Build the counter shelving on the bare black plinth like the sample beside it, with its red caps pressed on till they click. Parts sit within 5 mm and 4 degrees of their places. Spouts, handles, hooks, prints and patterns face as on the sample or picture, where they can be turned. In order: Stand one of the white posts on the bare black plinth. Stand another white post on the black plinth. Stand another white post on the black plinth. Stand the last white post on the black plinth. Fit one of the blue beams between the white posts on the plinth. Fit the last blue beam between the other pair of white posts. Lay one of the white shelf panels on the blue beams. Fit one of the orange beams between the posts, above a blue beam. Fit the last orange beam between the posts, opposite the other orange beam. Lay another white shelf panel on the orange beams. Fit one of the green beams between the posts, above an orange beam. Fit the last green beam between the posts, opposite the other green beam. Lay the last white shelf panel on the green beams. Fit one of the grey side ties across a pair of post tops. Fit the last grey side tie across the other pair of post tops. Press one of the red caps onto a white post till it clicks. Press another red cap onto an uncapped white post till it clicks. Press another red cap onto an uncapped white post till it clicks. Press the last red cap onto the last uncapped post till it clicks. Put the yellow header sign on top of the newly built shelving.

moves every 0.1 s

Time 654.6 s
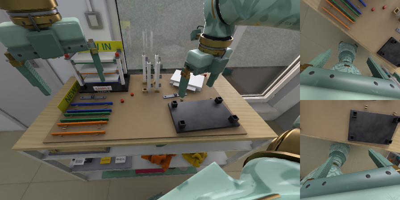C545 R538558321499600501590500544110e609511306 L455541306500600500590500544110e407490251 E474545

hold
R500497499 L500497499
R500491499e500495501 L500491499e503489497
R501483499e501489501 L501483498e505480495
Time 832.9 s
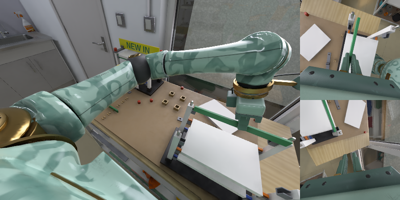C545 R612552274523590536550457576016e628534196 L572575297530594482450499413007e491544331 E534545

L497500503500498500500
L498501504500497500500
L501501504501496500500
L504500503501496500500
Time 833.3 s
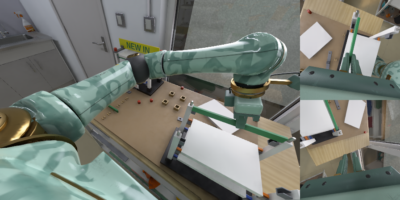C545 R612552274523590536550457576016e628534196 L572575299531594484455500411007e490544332 E534545

L505500502500498500500
L504501503500500500500
L502501503500502500500
L501502503500503500500
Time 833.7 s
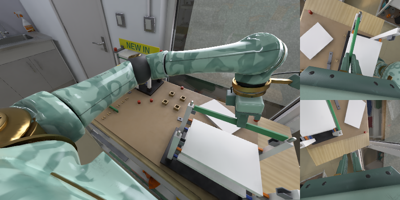C545 R612552274523590536550457576016e628534196 L573576300531594484454500411007e491544331 E534545

L501502503500503500500
L500503503500503500500
L499503502
L499504501500501500500
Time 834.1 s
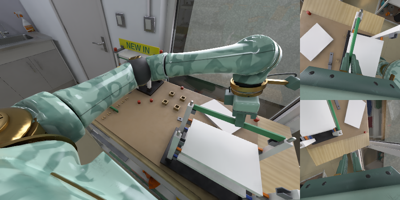C545 R612552274523590536550457576016e628534196 L574578301530594483451500413007e491546331 E534545

L500504500
L500504499
L500504499
L499503500
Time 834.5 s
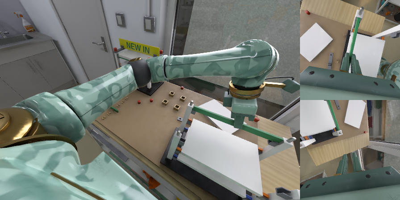C545 R612552274523590536550457576016e628534196 L574580301530594482450500413007e491547331 E534545

hold
hold
hold
L500502499
L500505499
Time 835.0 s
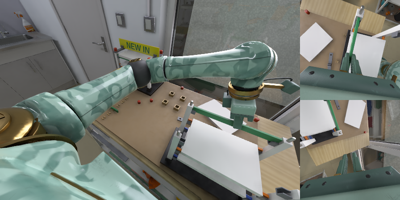C545 R612552274523590536550457576016e628534196 L574581301530594482450500413007e490548331 E534545

L499506500
L499505500
hold
hold
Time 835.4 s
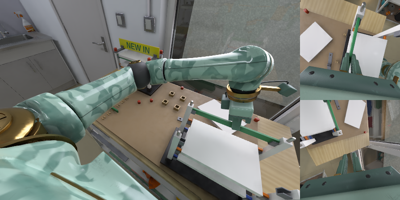C545 R612552274523590536550457576016e628534196 L574582301530594482450500413007e490549331 E534545

L500500500500500500517
hold
hold
hold
L499498499
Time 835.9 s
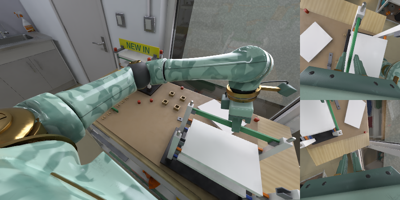C545 R612552274523590536550457576016e628534196 L574583302530594482450500413024e490549331 E534545

L500491499
L500482500
L498475503
L495474508
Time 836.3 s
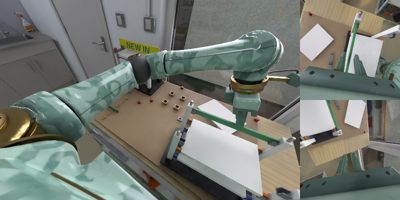C545 R612552274523590536550457576016e628534196 L573574303530594482450500413024e490544331 E534545

L488480522
L481489535
L477500543500501500500
L475507546e474513511
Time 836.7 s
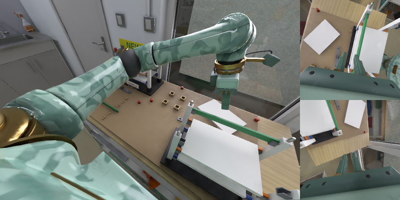C545 R612552274523590536549457576016e628534196 L565571318530594482450500414024e482542336 E534545

L475511546e475515509
L475513546500500500506e474511508
L474514544500501500500e475509507
L472514543e476508506
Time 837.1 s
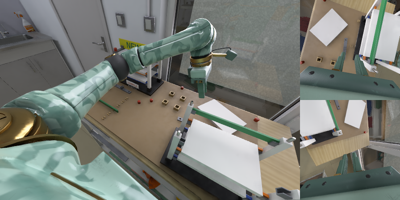C545 R612552274523590536549457576016e628534196 L553577338530594482449499414030e470547340 E534545

L469514542e475508505
L467514539501500500500e474510503
L464514536
L462515534500501501500
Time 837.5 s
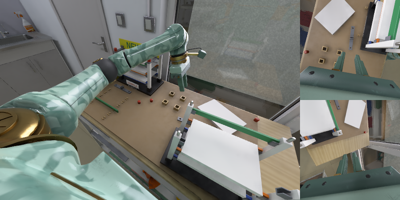C545 R612552274523590536550457576016e628534196 L538584355529594482449500414030e458552341 E534545

L460515531500501501500
L457515529
L456515525
L455515524
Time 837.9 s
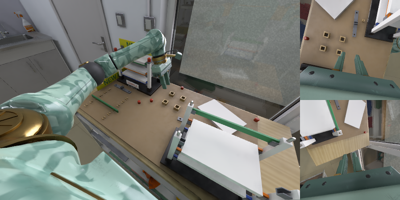C545 R612552274523590536549457576016e628534196 L519591368529594482448499415030e445555341 E534545

L454516523500501500500
L453516522
L452516519
L452515516
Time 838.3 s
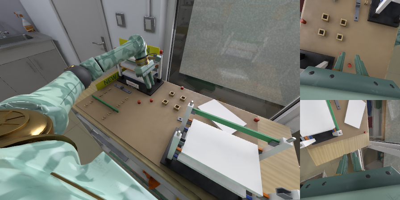C545 R612552274523590536549457576016e628534196 L498598377529594481447499415030e432557338 E534545

L450515513501501500500
L449515510
L450514506
L449514502500501501500
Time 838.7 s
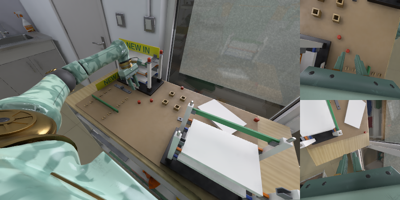C545 R612552274523590536549457576016e628534196 L476605381528594482446500416030e419558333 E534545

L449513498
L448513496
L448513494
L447513492
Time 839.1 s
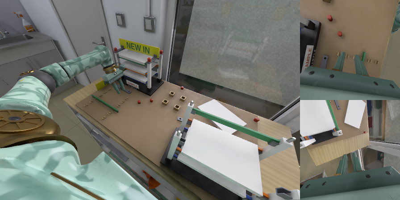C545 R612552274523590536550457576016e628534196 L453611379528594481445500416030e405555326 E534545

L449513492500501500500
L452514492
L460515493
L468515495
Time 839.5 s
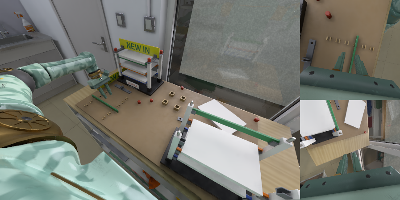C545 R612552274523590536549457576016e628534196 L435616376528594481444500417030e396550319 E534545

L480512497
L488510498
L493509498
L494509499
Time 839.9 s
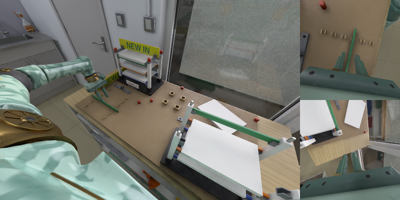C545 R612552274523590536550457576016e628534196 L428621374527594481444500417030e394549318 E534545

L495509499
L496508499
L498504499
hold
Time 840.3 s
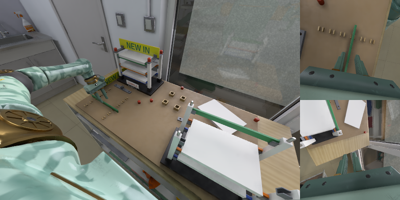C545 R612552274523590536549457576016e628534196 L427624374527594481444499417030e394550318 E534545

hold
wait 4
L499507501
L498514501
L498517501
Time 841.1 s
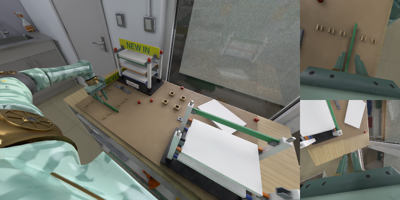C545 R612552274523590536549457576016e628534196 L426627375527594481444499417030e395552318 E534545

L498516501
L499514500
L500511500
L500506500
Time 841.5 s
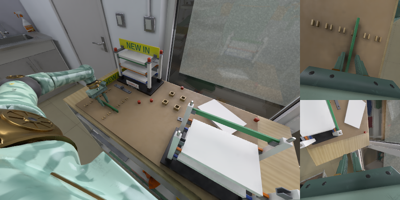C545 R612552274523590536549457576016e628534196 L426634375527594481444499417030e397556319 E534545

hold
hold
L500500499500500500470
hold
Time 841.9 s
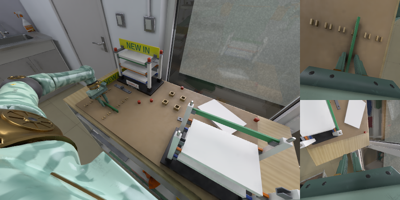C545 R612552274523590536550457576016e628534196 L426634375527594481444499417010e397556319 E534545

hold
hold
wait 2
L499491500
L501481499
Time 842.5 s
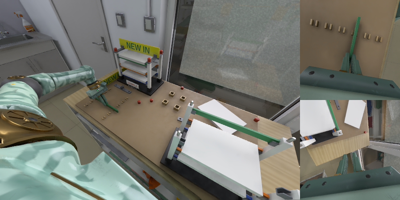C545 R612552274523590536550457576016e628534196 L426633375527594481444499417007e397555319 E534545

L507473496
L516469493
L529470489
L541473484
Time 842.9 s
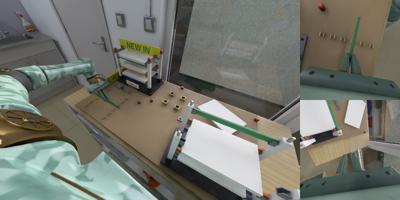C545 R612552274523590536549457576016e628534196 L431622373527595481444500417007e394548317 E534545

L546477482
L548480481
L549483480499499500500
L549483479
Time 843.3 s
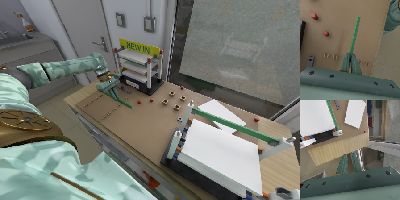C545 R612552274523590536550457576016e628534196 L454612364527595482445499417007e395548319 E534545

L547483478500499499500
L546483476
L545482474
L545482473
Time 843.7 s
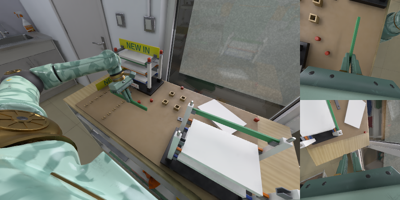C545 R612552274523590536550457576016e628534196 L475605354528594482446500416007e400553323 E534545

L543482471
L541482470499499500500
L541482468
L540483467
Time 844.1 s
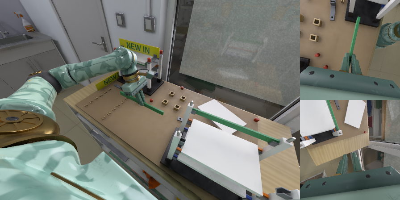C545 R612552274523590536550457576016e628534196 L494597341528594482447500415007e411557329 E534545

L540482466500499499500
L539482466
L539482466
L540481465
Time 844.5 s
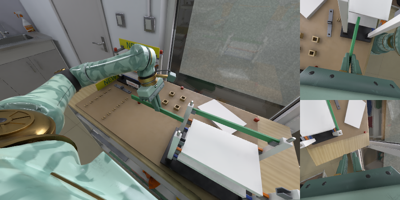C545 R612552274523590536549457576016e628534196 L512589326529594483448500415007e427559336 E534545

L539482466499499500500
L538482466
L538482466
L539482466
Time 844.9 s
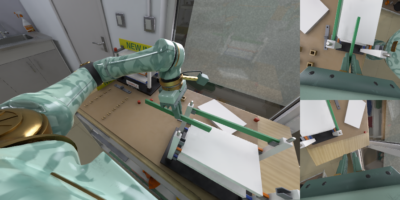C545 R612552274523590536549457576016e628534196 L529581311529594482449500414007e449554341 E534545

L539482467500499499500e552487499
L540482466e553486495
L539482465e552484491
L538481465e550483487
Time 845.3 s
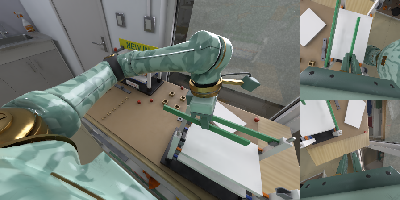C545 R612552274523590536550457576016e628534196 L547574296529594482449500414007e472547339 E534545

L537481463500499499500e548482484
L532482461e544481481
L518486458
L504490458
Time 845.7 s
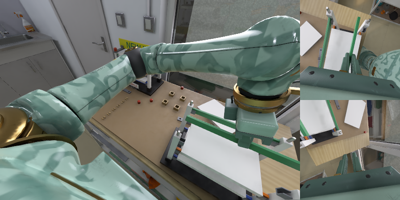C545 R611552274523590536550457576016e628534196 L559566279530594483450500413007e490538331 E534545

L492498466499499499500
L486505477
L489510488
L494513494
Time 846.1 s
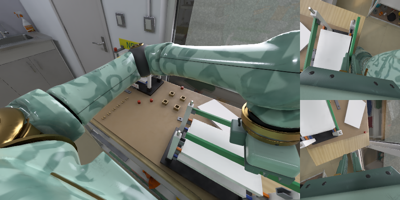C545 R612552274523590536549457576016e628534196 L556568268531593483451500413007e494537330 E534545

L496513496e500513500
L497511497
L498508498
L499506499
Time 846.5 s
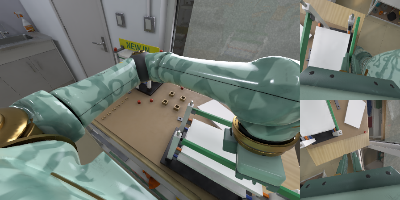C545 R612552274523590536550457576016e628534196 L555573266531593482451500413007e494541329 E534545

L499504500
hold
hold
hold
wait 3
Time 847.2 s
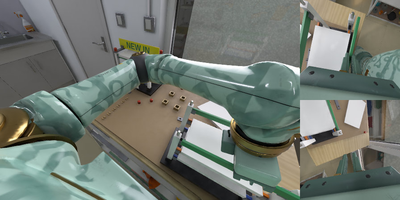C545 R612552274523590536550457576016e628534196 L555574266531593482451500413007e494542330 E534545

L497499502
L494499503501500501500
L495499503501499501500
L499500502
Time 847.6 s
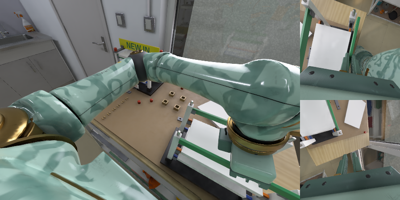C545 R612552274523590536550457576016e628534196 L553574267530594483451500413007e492541330 E534545

L501501502500498500500
L502501504500496500500
L504500504500496500500
L505500502
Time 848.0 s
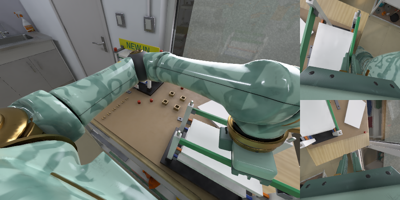C545 R612552274523590536550457576016e628534196 L555574269531594485455500410007e492541330 E534545

L504501502500500500500
L502501503500502500500
L501501504500503500500
L501502503500503500500
